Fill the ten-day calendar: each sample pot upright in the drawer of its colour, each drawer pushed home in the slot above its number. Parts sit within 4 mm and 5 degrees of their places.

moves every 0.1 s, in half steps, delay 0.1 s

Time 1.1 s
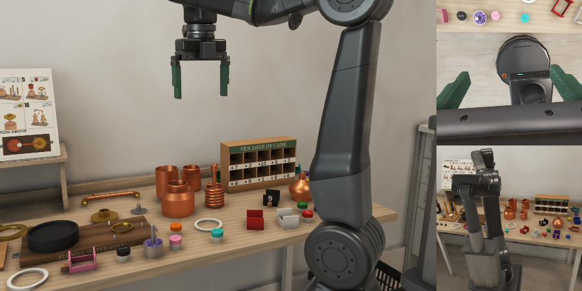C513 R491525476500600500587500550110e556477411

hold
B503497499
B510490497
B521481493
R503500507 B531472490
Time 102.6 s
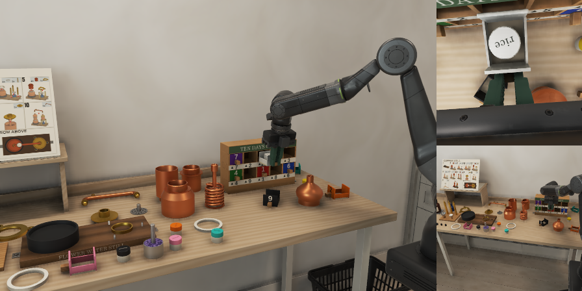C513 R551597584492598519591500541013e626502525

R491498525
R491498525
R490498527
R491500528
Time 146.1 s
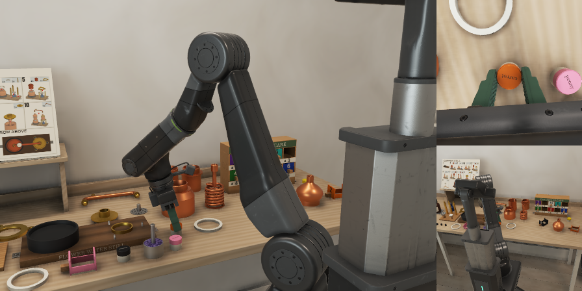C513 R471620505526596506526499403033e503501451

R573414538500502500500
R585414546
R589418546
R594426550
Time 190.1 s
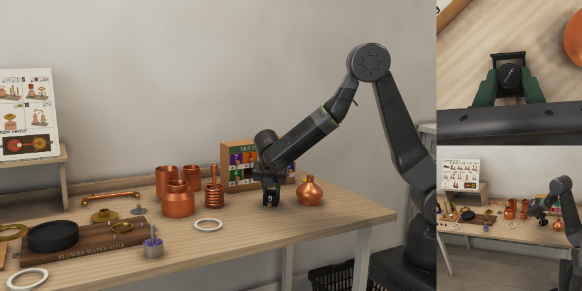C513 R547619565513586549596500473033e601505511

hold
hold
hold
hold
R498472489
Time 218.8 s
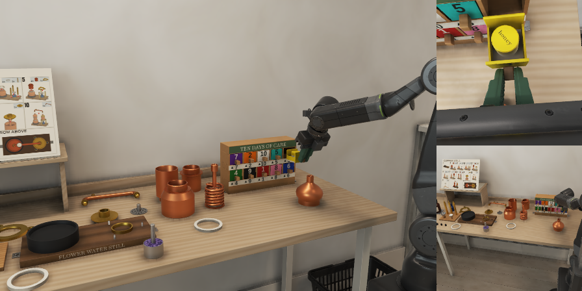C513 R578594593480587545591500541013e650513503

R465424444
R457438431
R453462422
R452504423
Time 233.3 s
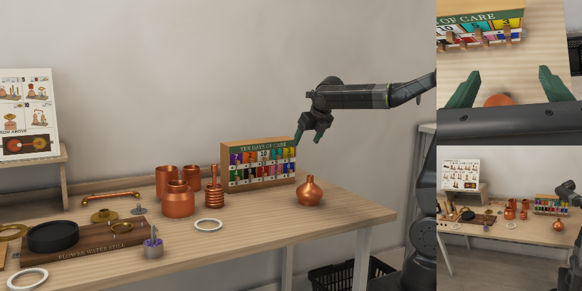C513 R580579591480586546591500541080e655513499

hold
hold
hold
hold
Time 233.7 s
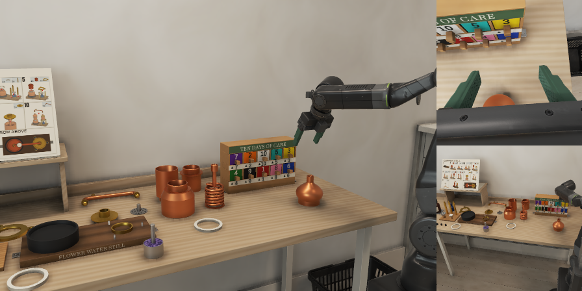C513 R580579591480586546591500541080e655513499

done
